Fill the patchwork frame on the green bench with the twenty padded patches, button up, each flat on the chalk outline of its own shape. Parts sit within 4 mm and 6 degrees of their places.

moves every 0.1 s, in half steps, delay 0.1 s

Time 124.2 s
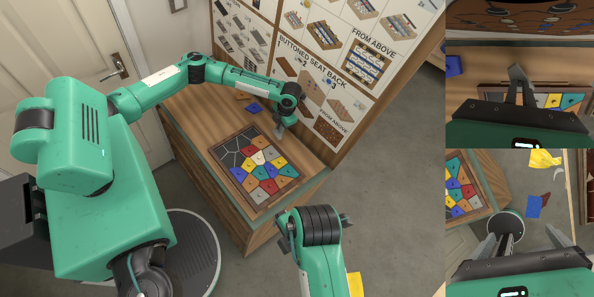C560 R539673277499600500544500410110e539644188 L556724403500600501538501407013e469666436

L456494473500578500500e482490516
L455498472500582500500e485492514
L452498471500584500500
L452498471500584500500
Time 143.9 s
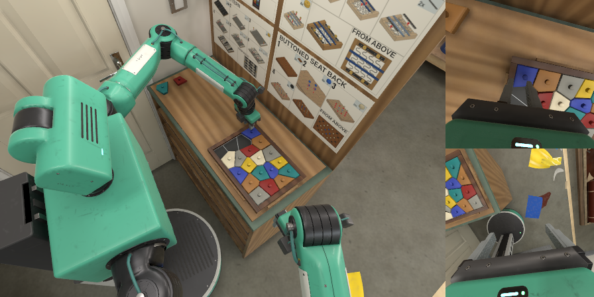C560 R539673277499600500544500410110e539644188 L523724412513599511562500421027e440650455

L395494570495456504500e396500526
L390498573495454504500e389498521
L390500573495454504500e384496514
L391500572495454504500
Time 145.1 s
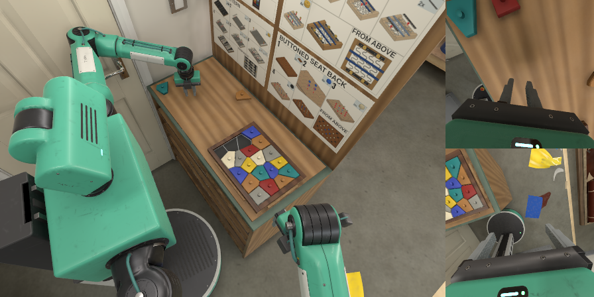C560 R539673277499600500544500410110e539644188 L455724458499600505599500512027e366650454

Re502500503 L391500572496454498500e417502453
L391504572497454500500e427506453
L396512568496456498500
L404522562496460498500
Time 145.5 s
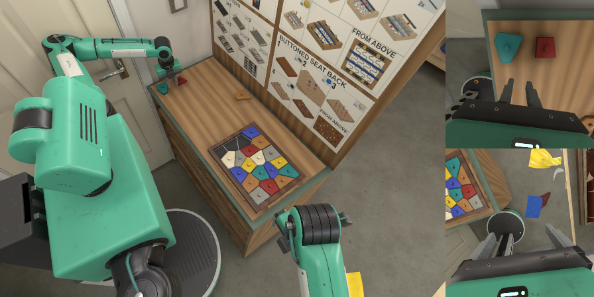C560 R539673277499600500544500410110e539644188 L432725474499600501590500544027e347650443

L426534548497468500500
L452540530500480500500
L477526513500490500500
hold
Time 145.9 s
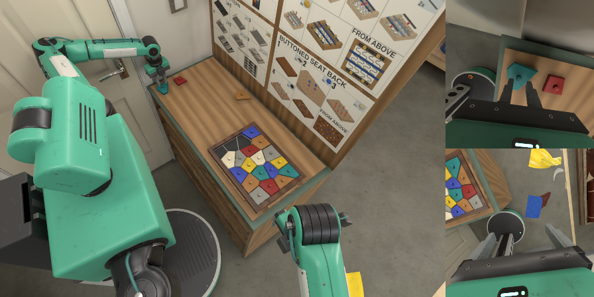C560 R539673277499600500544500410110e539644188 L418732483500600499579500562027e341649438

hold
hold
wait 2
L500498497
L502498496
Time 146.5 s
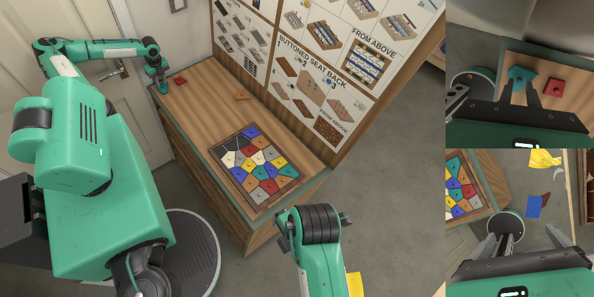C560 R539673277499600500544500410110e539644188 L418732483500600499578501562027e341649438

hold
hold
hold
Le502510499
Le498520497
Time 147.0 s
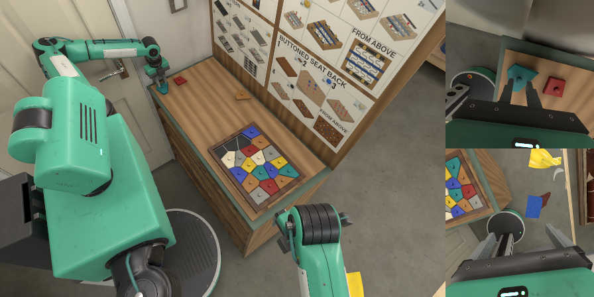C560 R539673277499600500544500410110e539644188 L418732483500600499578501562027e341649438

hold
Le498518497
hold
hold
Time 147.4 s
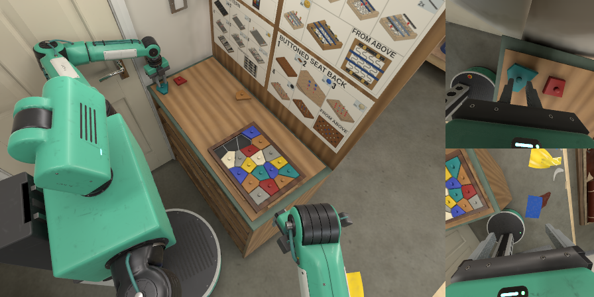C560 R539673277499600500544500410110e539644188 L418732483500600499578501562027e340653437

hold
L498508497
L496516495
L498518497
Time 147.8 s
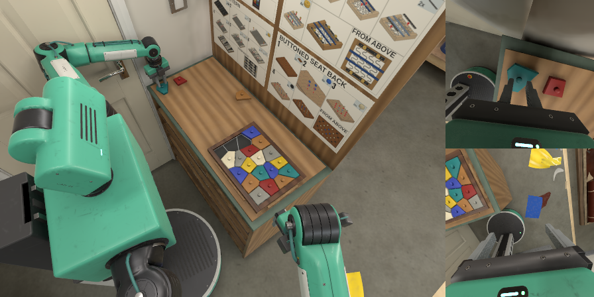C560 R539673277499600500544500410110e539645188 L418733483500600499578500562027e340653437

L500514497502500499473
hold
L498500497
hold
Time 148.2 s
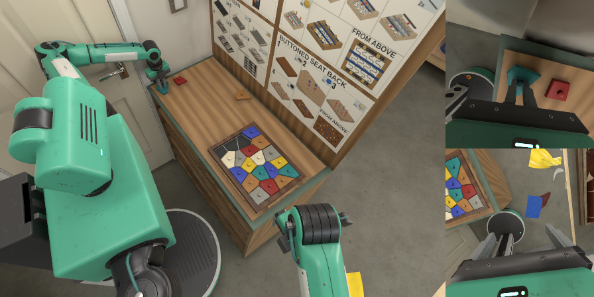C560 R539673277499600500544500410110e539645188 L418736483500600500578500562013e341653438

L499494498
L499470498
L502444496500502500500e490510490
L512436486500512500500
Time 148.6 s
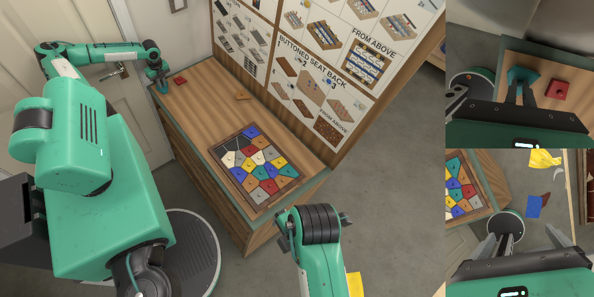C560 R539673277499600500544500410110e539645188 L418734483500600500578500562013e340653437

L526444475500524500500
L548464455500546503500
L572482439500564503500
L586494428500576500500
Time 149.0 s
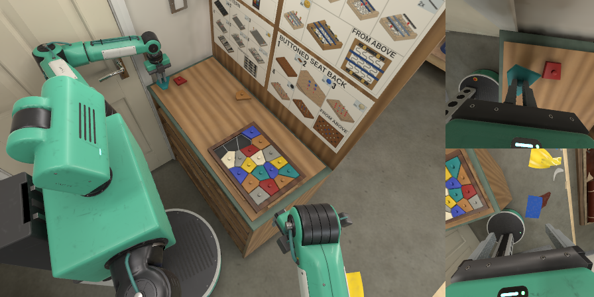C560 R539673277499600500544500410110e539644188 L423723477500600500589500546013e340654437

L588498424500578500500
L588498421500580500500
L588496421499580498500
L589498423499580498500
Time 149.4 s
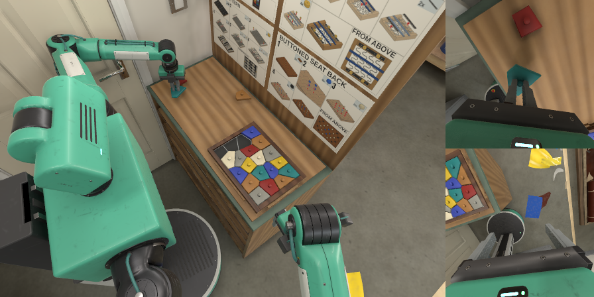C560 R539673277499600500544500410110e539644188 L442723462499600500600501491013e352651446

L588498424500580500500
L588498424500580500500
L588498421500580500500
Re500500503 L588498421500580500500e614486533
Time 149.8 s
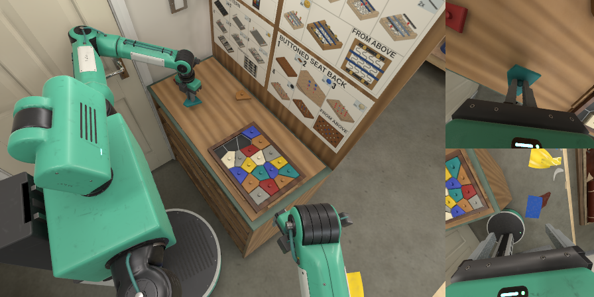C560 R539673277499600500544500410110e539644188 L461723446499600501577501436013e370649455

L588498424500580500500e619482526
L588496424500580500500e622484519
L586498422500580500500e627488510
L588498424499578498500e624490502
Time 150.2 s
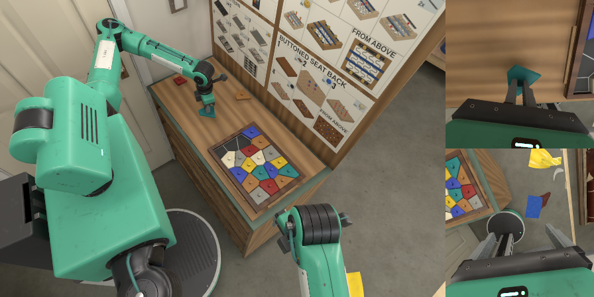C560 R539673277499600500544500410110e539644188 L480723429499600501527501404013e396646461

L588498424499580498500e628494491
L586500422500580500500e627498484
L586500422500580500500e624496477
L585504426499576498500e616496470
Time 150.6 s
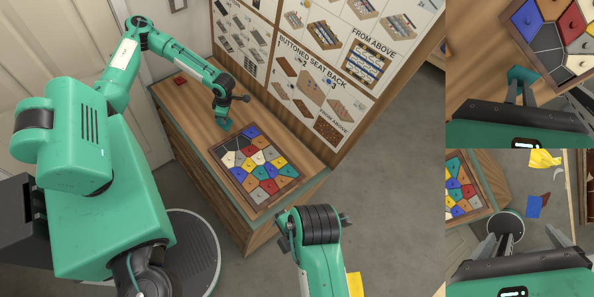C560 R539673277499600500544500410110e539644188 L499723413499600501468501405013e423644460

L577508432499570498500
L556512448500554497500
L535514467502536499500
L515510486500516500500
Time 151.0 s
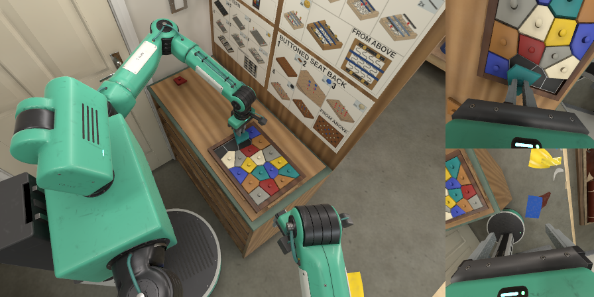C560 R539673277499600500544500410110e539644188 L515725399500600501426501433013e444645453

L502502496
L498498501499500498500
hold
hold
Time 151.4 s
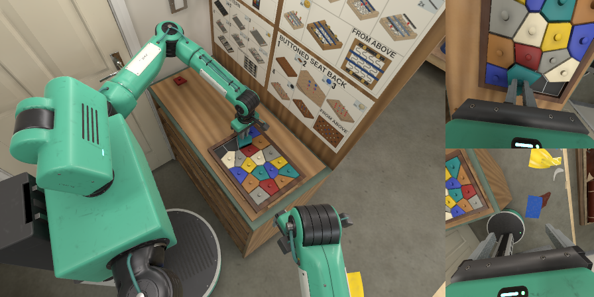C560 R539673277499600500544500410110e539644188 L518726397500600501421501438013e447645452

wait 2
L496498501
L495498504
L497498502
hold
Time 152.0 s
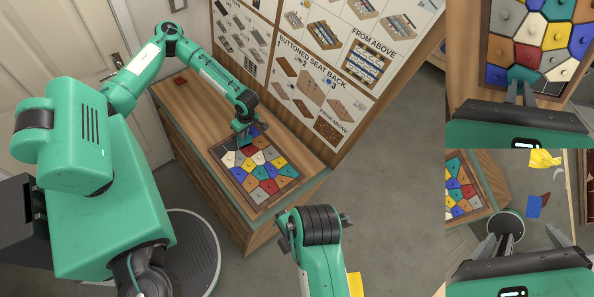C560 R539673277499600500544500410110e539644188 L518726398500600501421501438013e447646452

hold
L500510500
L500522500
L498530501
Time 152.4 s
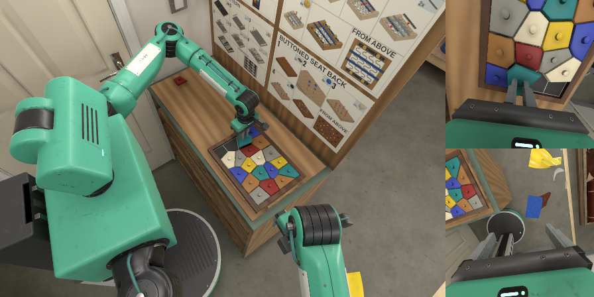C560 R539673277499600500544500410110e539644188 L518728398500600501421501438013e447646452

L498530501
L497524500
L497514500500500500514
L497506500
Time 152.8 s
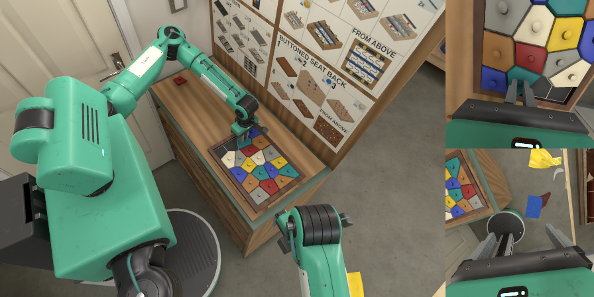C560 R539673277499600500544500410110e539644188 L518734398500600501421501438016e448649452

hold
hold
L498494501
L498472501
L497452502e494474502
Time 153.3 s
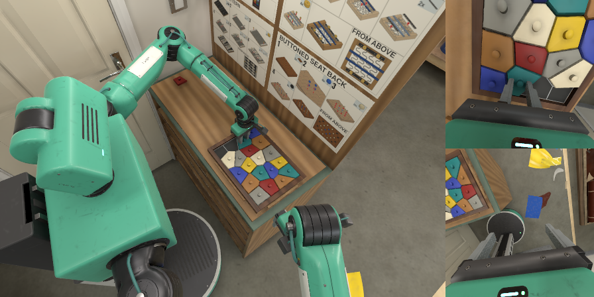C560 R539673277499600500544500410110e539644188 L518734398500600501421500438027e448650452

L497450515499494498500e487472505
L499460534499484498500
L500474568496472495500
L499488597495462494500
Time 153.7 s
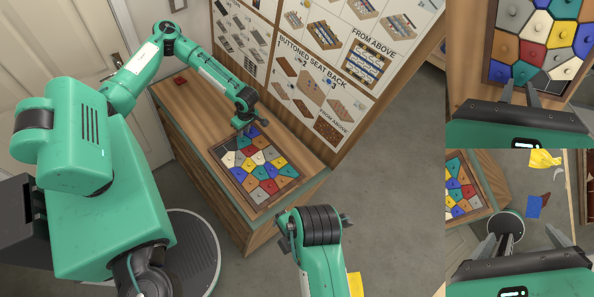C560 R539673277499600500544500410110e539644188 L518725402501600501425501434027e444645453

L499496612495456494500
L500498617495454494500e442502517
L500498617494454492500e451500513
L501496616495454491500
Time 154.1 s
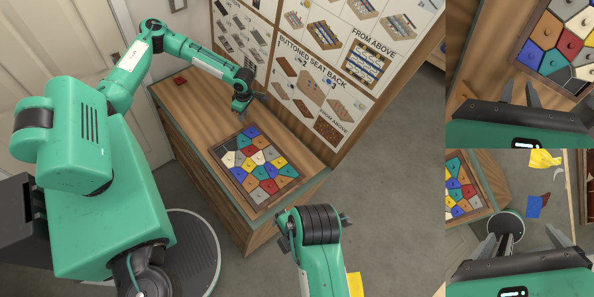C560 R539673277499600500544500410110e539644188 L518724424505600498448501414027e431646458

L500498617498454491500
L500502617498454491500
L500512614498454491500
L500522604501458492500e490510503
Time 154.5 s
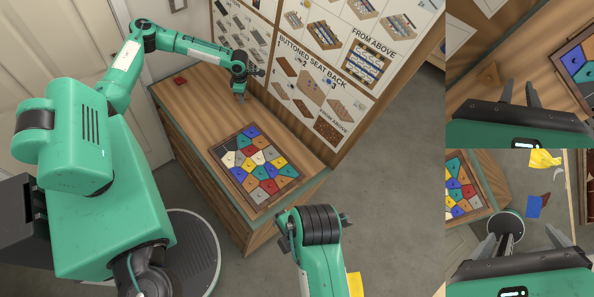C560 R539673277499600500544500410110e539645188 L519724449512599497480500402027e421647460

L500532578502468493500
L501536550501480494500
L500524523500490497500
hold
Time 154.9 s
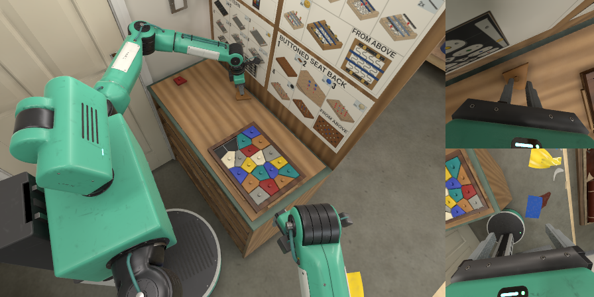C560 R539673277499600500544500410110e539644188 L519730467517598501505500400027e420650460

hold
L498498497
hold
hold
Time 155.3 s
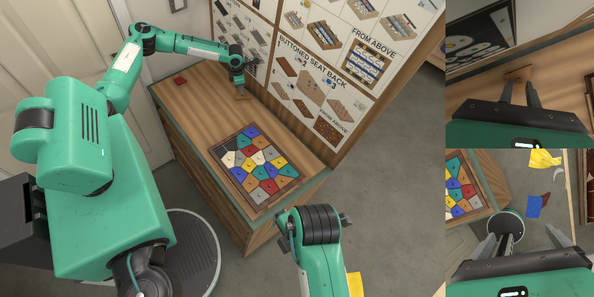C560 R539673277499600500544500410110e539644188 L519731468518598501506500400027e420651460

L500498497
L499498496
hold
hold
L499498498
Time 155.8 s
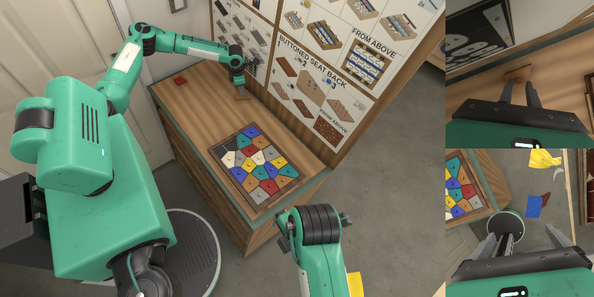C560 R539673277499600500544500410110e539644188 L519732467518598501506500400027e420651460

hold
hold
Le504516499
Le502528499
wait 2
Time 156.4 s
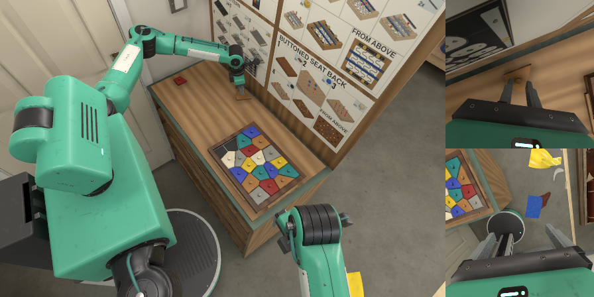C560 R539673277499600500544500410110e539644188 L520731467518598501506500400027e419653460

hold
hold
L497508500
L497518502
L497520502
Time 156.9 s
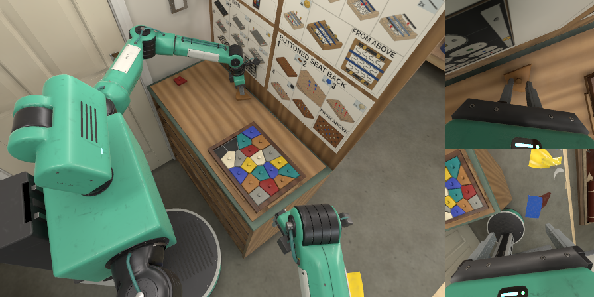C560 R539673277499600500544500410110e539644188 L519732467518598501506500400027e419654460

L497514500500500500473
L499508498
hold
hold
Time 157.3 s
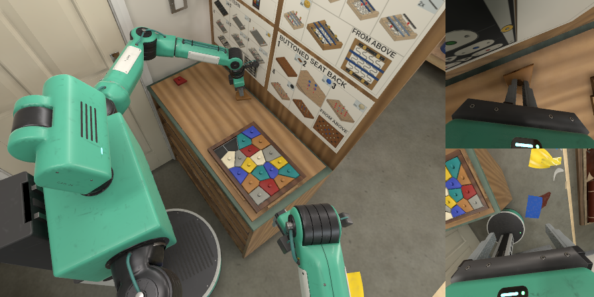C560 R539673277499600500544500410110e539644188 L519736468518598501506500400013e420656460

L499496498
L499472498
L498444497
L495436481500490500500
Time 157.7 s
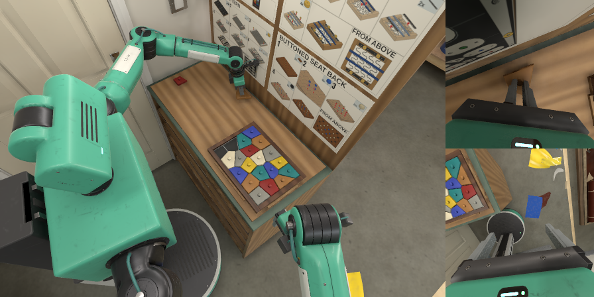C560 R539673277499600500544500410110e539644188 L519732468518598501506500400013e419655460

L491446459500476500500
L485468425500456500500
L480484396500440500500
L476494379500430500500
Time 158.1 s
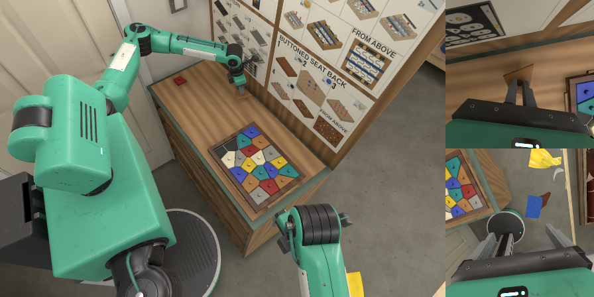C560 R539673277499600500544500410110e539644188 L517723456517598506529500404013e416651461

L477496373500424500500
L476500372498422501500e542502495
L475500370497422500500e558498490
L474500373497422500500
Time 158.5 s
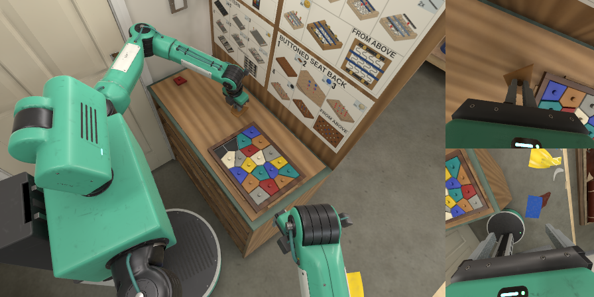C560 R539673277499600500544500410110e539644188 L512723430512598514575501434013e421652460

L474500373498422501500
L475506377500424500500
L477508386500430500500
L482510412500448500500e564520475
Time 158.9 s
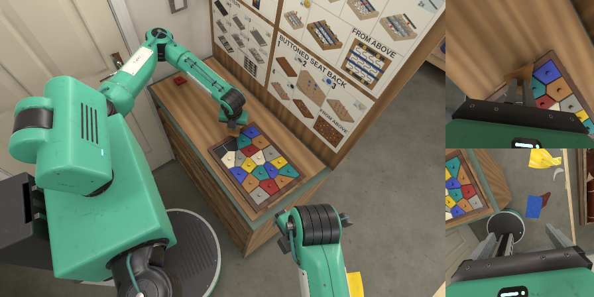C560 R539673277499600500544500410110e539644188 L507724403503598519599500484013e436654456

L487514444498466501500e544514481
L493508475497482500500
L497502492
L497498500500500500500
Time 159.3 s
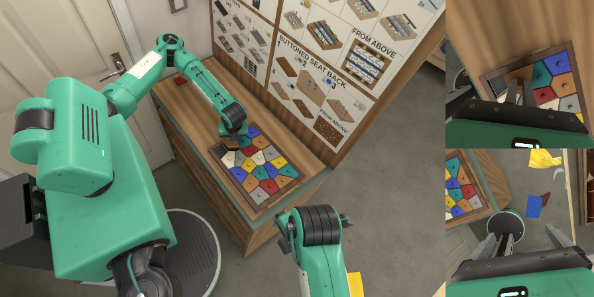C560 R539673277499600500544500410110e539644188 L505726393499598518600500506013e445657452

hold
L498500501
L498510501
L500522500
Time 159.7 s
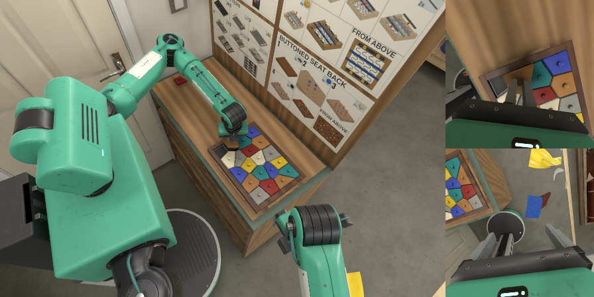C560 R539673277499600500544500410110e539644188 L505726393498598519600501506013e446657452

L500530500500502500500
L498530501
L497524500
L496516501499500498514
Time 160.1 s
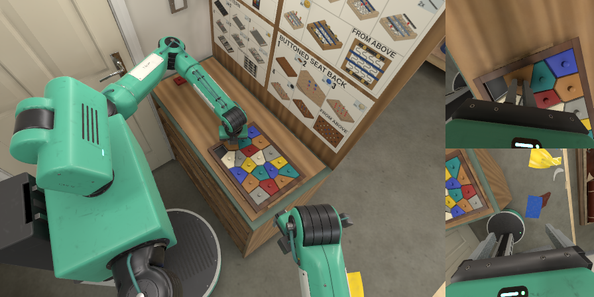C560 R539673277499600500544500410110e539644188 L505732393498598518600501505013e446660452

L496508501
hold
hold
L500494500
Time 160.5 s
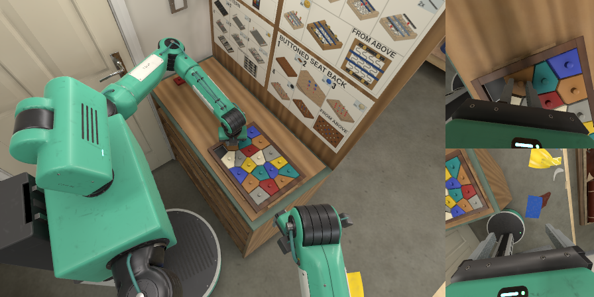C560 R539673277499600500544500410110e539644188 L505734393499598518600500505027e445662452

L500472500
L497452502e500472503
L488450514
L478462530
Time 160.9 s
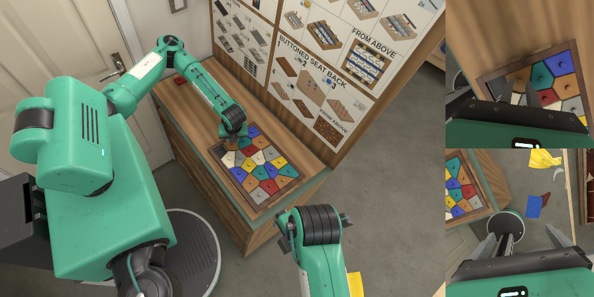C560 R539673277499600500544500410110e539644188 L505728394499598518600500505027e445659452

L459478558497500500500
L444488582
L434496597496502501500
L432498601494502499500e369484524
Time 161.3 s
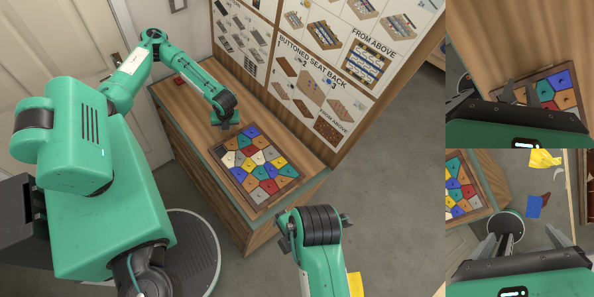C560 R539673277499600500544500410110e539644188 L496723407499599516600500505027e430655458

L432498601494500499500
L434498600496500501500
L434498600496502501500
L432498601497502500500
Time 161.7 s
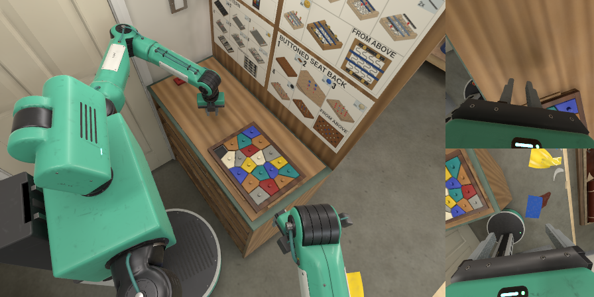C560 R539673277499600500544500410110e539644188 L482723429499599512600500504027e402653461

L431498600497500500500
L431498600496500501500
L432498601496502501500
L434498600494502499500
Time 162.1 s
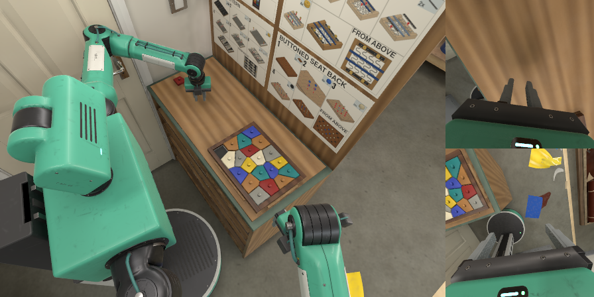C560 R539673277499600500544500410110e539644188 L468723451499600508600500503027e379651458

L434498600
L434498600497500500500
L432498599496500501500
L434502597496502501500e469500486
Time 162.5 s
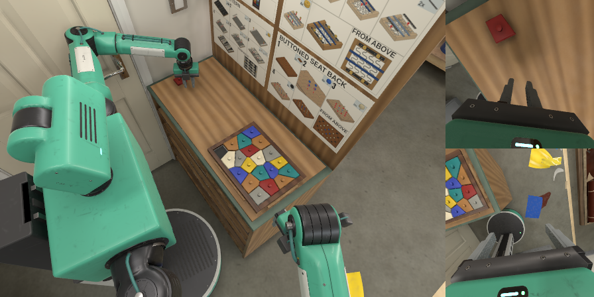C560 R539673277499600500544500410110e539644188 L454724472500600504600500502027e365649453

L435512596497502500500e480502490
L439522588497500500500e492502496
L453530567497500500500e502502503
L471536541
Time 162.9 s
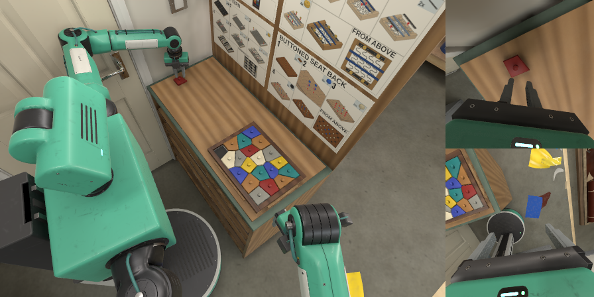C560 R539673277499600500544500410110e539644188 L441727492500600501600500501027e360649451

L486524518
hold
hold
L499498496500500500500
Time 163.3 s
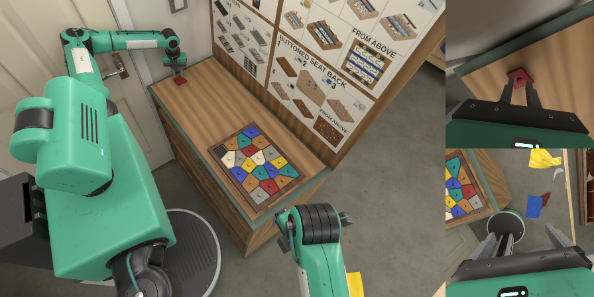C560 R539673277499600500544500410110e539645188 L438732496500600500600500501027e361649451

hold
L499498498
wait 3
L500498497e504504502
Le504504502
Le504502502
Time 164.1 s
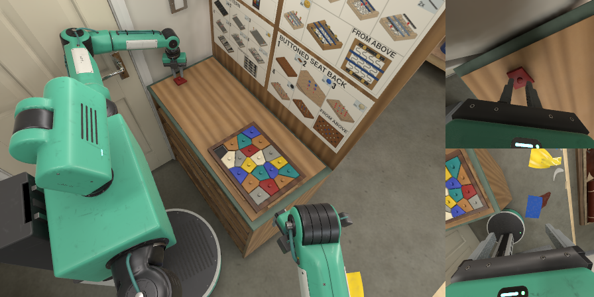C560 R539673277499600500544500410110e539645188 L438732496500600500600500501027e361649451

Le504500502
hold
hold
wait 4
L498510494
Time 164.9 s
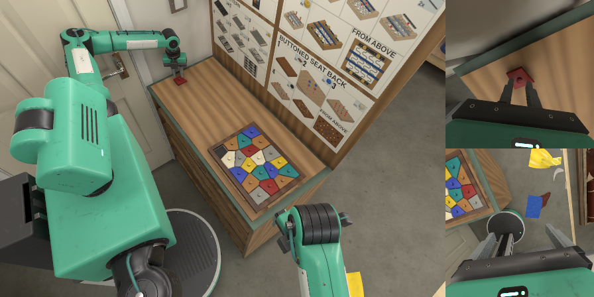C560 R539673277499600500544500410110e539645188 L438732496500600500600500501027e361649451

L498520491
L499520493
L500514497500500500473
L499508498
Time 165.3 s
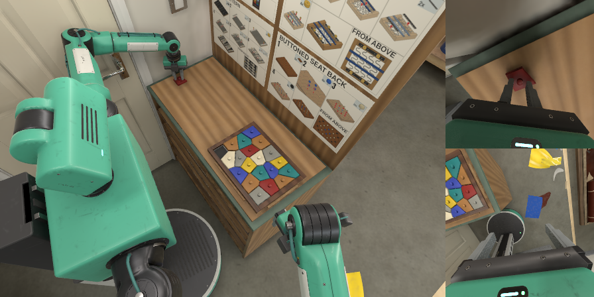C560 R539673277499600500544500410110e539645188 L438736495500600500600500501025e361650451

hold
hold
L499496498
L499472498
L499444496
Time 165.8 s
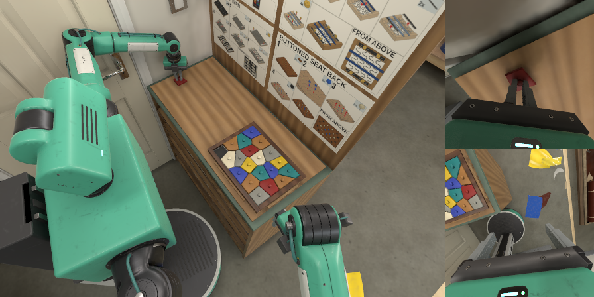C560 R539673277499600500544500410110e539645188 L438736495500600500600500501012e362650452

L506434482500506500500
L514442463500514500500
L531464435500526500500
L542482411500536500500
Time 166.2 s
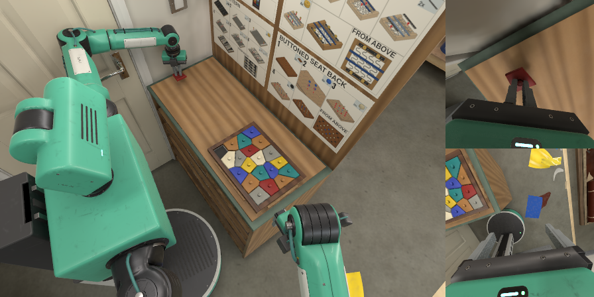C560 R539673277499600500544500410110e539645188 L440725492500600500600500496012e359649450

L550494398500542500500
L552496391498544501500
L553498390498544501500
L552498388500544500500
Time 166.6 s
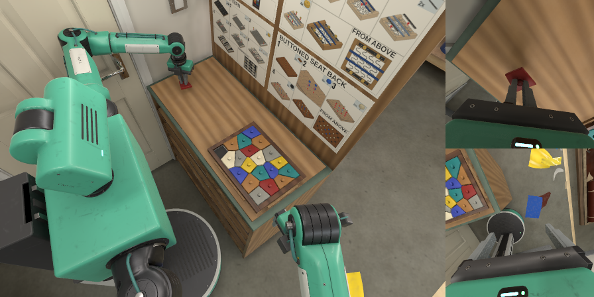C560 R539673277499600500544500410110e539645188 L450723472500600500594500467012e361649451

L552498388500544500500
L553498390499544498500
L552498391499544498500
L552498391498544501500e575512525
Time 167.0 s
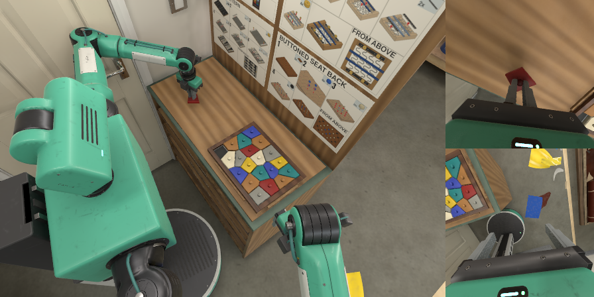C560 R539673277499600500544500410110e539645188 L461723448500600501579500438012e370651455

L552498391498544501500e588510525
L553498390500544500500e598510522
L553498390500544500500
L552498391499544498500
